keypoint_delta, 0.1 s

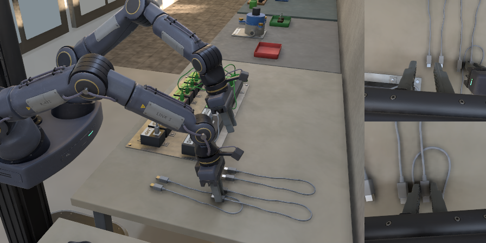R 106 734 830, 25 96 -8, -30 0 -95, 17. L 150 589 984, 36 92 -12, -30 -1 -95, 30. Base. Camera 754, 0 50 86, 100 0 0

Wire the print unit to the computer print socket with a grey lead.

R500500500495500483505500516 L500500500
